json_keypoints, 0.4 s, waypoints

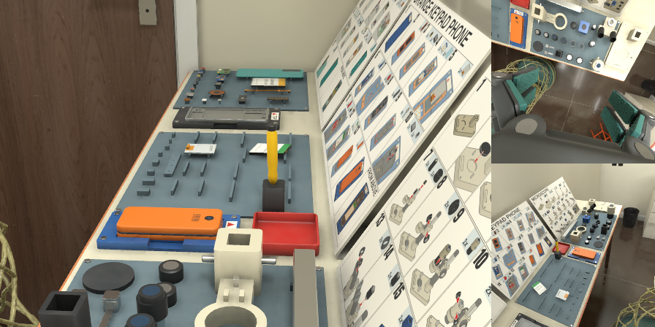R 437 -465 400, 0 0 -100, 0 -100 0, 112. Base. Camera 665 -850 404, -7 92 -39, 100 7 0
{"arm": {"points": [436.6, -465.2, 519.9, 436.6, -399.3, 399.8, 436.4, -531.2, 399.9]}, "base": [0.0, 0.0, 0.000]}

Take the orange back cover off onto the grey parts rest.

{"arm": {"points": [433.1, -465.0, 521.3, 433.4, -399.2, 401.2, 433.2, -531.2, 401.4]}, "base": [-57.9, 0.0, 0.002]}
